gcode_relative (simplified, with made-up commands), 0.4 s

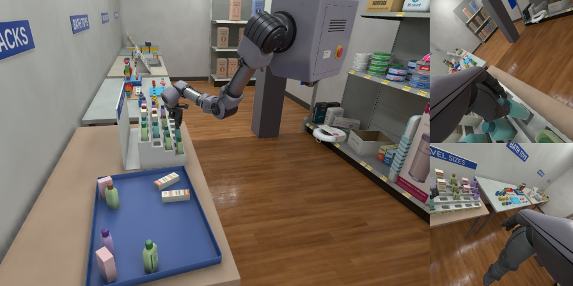R 432 -248 468, 0 0 -100, 100 0 0, 96, tips 15 -12 123, 26 105 124, 5 106 125, -16 106 122, -40 102 103. L 605 149 180, 6 2 -100, -62 78 -2, 14, tips 16 -31 125, 22 -59 125, 5 -60 125, -12 -43 56, -28 -40 50. Base. Camera -492 954 742, 63 -63 -44, -70 -72 3

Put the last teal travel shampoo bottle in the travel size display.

T2 G91 G1 X0.3 Y-0.4 Z-25.0 A1.2 B-0.2 C-1.2 S0.4
